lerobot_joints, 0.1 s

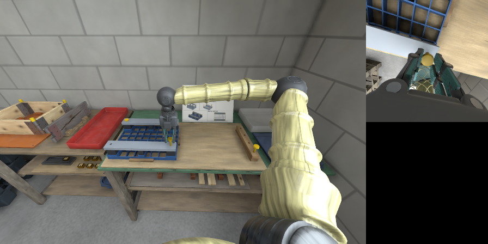R joints 117 59 68 122 103 85 92, 612 -259 164, 0 0 -100, -55 -84 0, 27. Torso joints 562. Base. Head -31 35. Camera 125 -46 628, 71 -42 -57, -52 -86 0
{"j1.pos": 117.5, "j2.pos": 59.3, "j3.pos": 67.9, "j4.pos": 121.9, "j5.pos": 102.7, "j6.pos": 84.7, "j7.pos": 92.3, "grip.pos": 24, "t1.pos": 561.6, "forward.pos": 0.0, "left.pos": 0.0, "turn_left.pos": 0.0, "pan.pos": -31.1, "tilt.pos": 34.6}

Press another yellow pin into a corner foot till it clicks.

{"j1.pos": 115.7, "j2.pos": 59.6, "j3.pos": 67.0, "j4.pos": 122.2, "j5.pos": 100.7, "j6.pos": 82.8, "j7.pos": 92.4, "grip.pos": 16, "t1.pos": 560.5, "forward.pos": 0.0, "left.pos": 0.0, "turn_left.pos": 0.0, "pan.pos": -30.9, "tilt.pos": 34.6}
